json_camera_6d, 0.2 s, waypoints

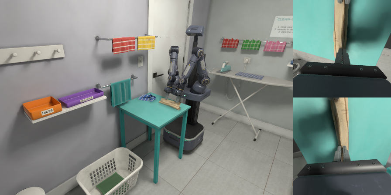R 217 11 1813, -25 96 16, -66 -5 -75, 6. L 318 44 1731, -25 96 16, 66 5 75, 2. Base. Camera 796, 1 -92 -40
{"right": {"position": [0.217, 0.011, 1.813], "rotation": [0.713, 0.289, -0.640, -0.657, -0.045, -0.752], "gripper": 0.006}, "left": {"position": [0.318, 0.044, 1.731], "rotation": [-0.708, -0.289, 0.644, 0.661, 0.048, 0.748], "gripper": 0.002}, "base": [0.000, 0.000, 0.000]}

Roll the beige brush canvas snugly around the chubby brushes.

{"right": {"position": [0.222, 0.013, 1.820], "rotation": [0.712, 0.289, -0.640, -0.645, -0.089, -0.759], "gripper": 0.005}, "left": {"position": [0.328, 0.049, 1.742], "rotation": [-0.715, -0.280, 0.641, 0.650, 0.075, 0.757], "gripper": 0.003}, "base": [0.000, 0.000, 0.000]}
